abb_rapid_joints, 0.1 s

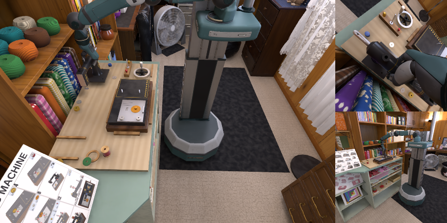R joints 78 80 32 68 -168, 190 -707 1012, 0 -60 -80, 0 80 -60, 0, tips 15 43 120, 18 56 122, 3 48 122. Torso joints 837. Base. Camera 1044 -268 1606, -66 1 -75, -1 100 2
MoveAbsJ [77.8,79.8,32.3,67.9,-167.7], vmax, fine, tool0;
g_MoveTo 0.0;
Set_thumb [14.6,42.7,119.9];
Set_index [18.3,56.4,122.1];
Set_middle [3.4,47.6,121.8];
Set_torso [837.3];
Set_base [0.0,0.0,0.0];

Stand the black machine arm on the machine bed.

MoveAbsJ [77.7,73.1,38.8,68.4,-167.7], vmax, fine, tool0;
Set_thumb [18.3,66.5,107.9];
Set_index [19.4,35.8,113.1];
Set_middle [4.4,42.0,119.1];
